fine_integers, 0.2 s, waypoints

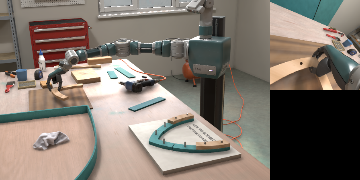R 522 -765 63, 15 1 -99, 32 -95 4, 33, tips 15 23 124, 24 70 125, 6 71 125, -10 41 57, -22 41 52. Base. Camera 1848 657 684, -80 -51 -32, -53 85 -4
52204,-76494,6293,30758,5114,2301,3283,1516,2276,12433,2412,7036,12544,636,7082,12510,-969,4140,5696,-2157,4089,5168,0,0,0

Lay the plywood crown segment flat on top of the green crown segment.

52134,-76482,6872,30783,5118,2278,1825,1738,4859,11723,2207,5698,12223,617,5831,12108,-1069,4240,5596,-2157,4189,5068,2,4,1
